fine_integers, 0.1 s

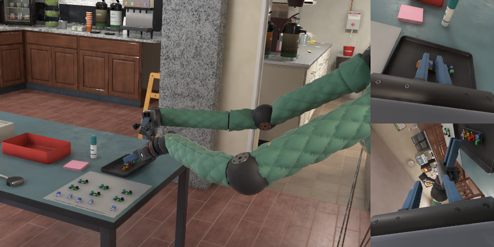R 988 -174 130, -3 100 -4, -18 -4 -98, 44. L 1018 -57 43, 85 -18 -50, -20 -98 1, 15. Camera 514 1445 667, 18 -94 -28, -98 -20 6
98803,-17359,12956,-16047,1212,1643,4412,101777,-5725,4253,26218,-2614,15065,1487

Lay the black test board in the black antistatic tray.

98830,-17351,12943,-16045,1210,1642,4412,101572,-5660,5255,26232,-2619,15055,5487
